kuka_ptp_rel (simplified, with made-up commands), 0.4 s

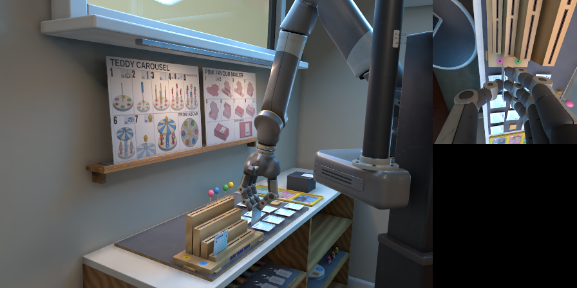R joints -39 28 -5 138 -7 6 -1, 394 214 117, 16 6 -99, 76 63 16, 0, tips 0 -14 175, 30 6 178, 0 6 178, -30 6 178. Torso joints 801. Base. Camera -671 697 478, 94 -30 -14, -30 -95 3

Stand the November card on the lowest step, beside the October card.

PTP_REL {A1 -20.79, A2 0.13, A3 -4.91, A4 0.80, A5 -5.48, A6 0.74, A7 21.58}
SET_torso({t1 1.4})
